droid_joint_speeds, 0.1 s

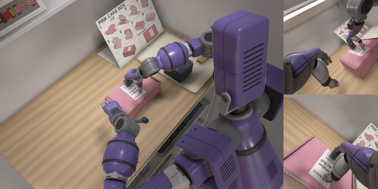R joints 109 21 -94 92 54 -72 70, 570 8 102, -6 -1 -100, 99 12 -7, 59, tips 15 10 124, 21 84 125, 4 84 125, -13 84 121. L joints 86 80 -65 137 42 -50 55, 475 215 186, 33 -10 -94, -90 26 -34, 62, tips 15 -8 125, 21 -85 126, 4 -85 125, -13 -86 122. Torso joints 450. Base. Camera -63 572 1178, 43 -42 -80, -72 -70 -2

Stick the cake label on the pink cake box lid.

[0.20, 0.33, 0.17, 0.44, 0.19, -0.25, -0.04, 0.26, 0.000, -0.060, 0.000, 0.002, 0.059, 0.002, 0.001, 0.068, 0.003, 0.000, 0.060, 0.000, 0.00, 0.00, 0.00, 0.03, -0.01, -0.02, 0.02, 0.35, 0.000, 0.000, 0.000, 0.000, 0.000, 0.000, 0.000, 0.000, 0.000, 0.000, 0.000, 0.000, 0.001, 0.000, 0.000, 0.00]
